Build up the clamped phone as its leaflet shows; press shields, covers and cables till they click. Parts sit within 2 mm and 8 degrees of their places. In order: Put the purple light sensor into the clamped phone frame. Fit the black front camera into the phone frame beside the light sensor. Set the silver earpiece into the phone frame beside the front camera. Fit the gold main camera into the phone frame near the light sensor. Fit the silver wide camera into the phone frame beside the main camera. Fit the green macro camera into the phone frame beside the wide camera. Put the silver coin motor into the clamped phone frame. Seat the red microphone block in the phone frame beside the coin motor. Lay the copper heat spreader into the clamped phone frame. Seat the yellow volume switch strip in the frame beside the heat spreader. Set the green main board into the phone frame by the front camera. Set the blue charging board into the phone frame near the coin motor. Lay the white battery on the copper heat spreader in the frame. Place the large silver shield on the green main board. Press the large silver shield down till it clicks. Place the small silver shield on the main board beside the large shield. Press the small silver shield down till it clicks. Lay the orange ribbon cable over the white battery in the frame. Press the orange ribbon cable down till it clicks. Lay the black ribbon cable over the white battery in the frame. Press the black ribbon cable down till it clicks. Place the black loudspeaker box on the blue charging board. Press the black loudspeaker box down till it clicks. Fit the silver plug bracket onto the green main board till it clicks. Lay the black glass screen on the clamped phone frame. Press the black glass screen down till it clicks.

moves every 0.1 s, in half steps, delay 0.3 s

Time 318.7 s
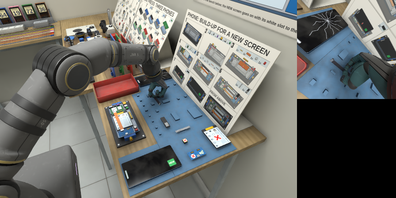C542 R500626392463592485586540532000t515532590i517542591m506537557e456547326

Rt500497500i500503501
Rt500497500i500504501
Rt500493500i499511501m500500502
Rt500495500i498513501m500500503
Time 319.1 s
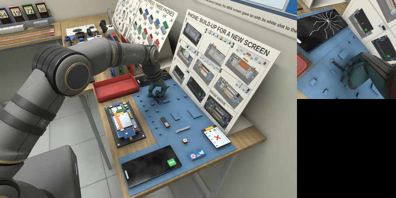C542 R500626392463592485586540532000t515531590i517543591m506537557e456547326

Rt500498500i498514502m500500504
R503502498i497513502
Ri497512503
R506502498i497511503m500500501
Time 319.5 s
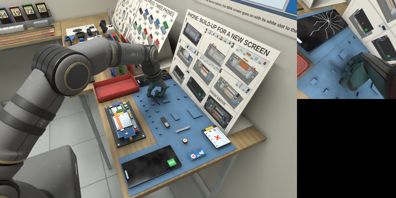C542 R500626392463592485586540532005t515525590i516548589m506537560e456546326

R509502499
R512502500i497508503
R512502500i498507503
R513500501i498506503
